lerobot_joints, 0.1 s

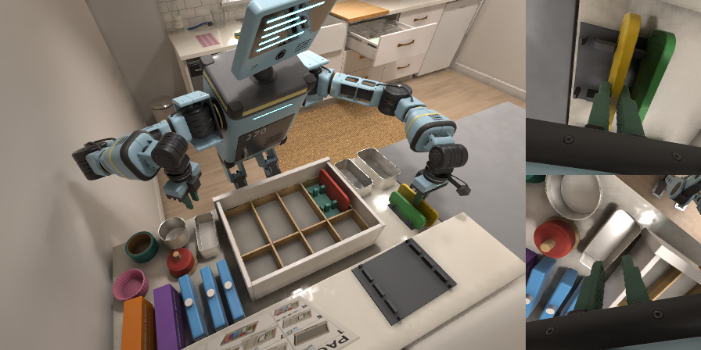R joints 133 91 -84 136 -72 107 -171, 296 -390 196, 0 0 -100, -62 79 0, 22. L joints 113 33 -90 62 89 -89 20, 637 289 72, 0 0 -100, -15 -99 0, 9. Torso joints 423. Base. Camera 825 -419 802, -60 32 -73, 52 85 -6
{"right_j1.pos": 132.6, "right_j2.pos": 91.4, "right_j3.pos": -83.5, "right_j4.pos": 136.3, "right_j5.pos": -72.3, "right_j6.pos": 106.8, "right_j7.pos": -170.7, "right_grip.pos": 20, "left_j1.pos": 113.3, "left_j2.pos": 33.3, "left_j3.pos": -90.1, "left_j4.pos": 61.8, "left_j5.pos": 89.4, "left_j6.pos": -88.6, "left_j7.pos": 20.0, "left_grip.pos": 9, "t1.pos": 423.3, "forward.pos": 0.0, "left.pos": 0.0, "turn_left.pos": 0.0}

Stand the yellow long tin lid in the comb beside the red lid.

{"right_j1.pos": 132.6, "right_j2.pos": 91.4, "right_j3.pos": -83.5, "right_j4.pos": 136.3, "right_j5.pos": -72.3, "right_j6.pos": 106.8, "right_j7.pos": -170.7, "right_grip.pos": 20, "left_j1.pos": 113.6, "left_j2.pos": 33.3, "left_j3.pos": -90.0, "left_j4.pos": 61.8, "left_j5.pos": 89.5, "left_j6.pos": -88.9, "left_j7.pos": 20.0, "left_grip.pos": 7, "t1.pos": 423.3, "forward.pos": 0.0, "left.pos": 0.0, "turn_left.pos": 0.0}
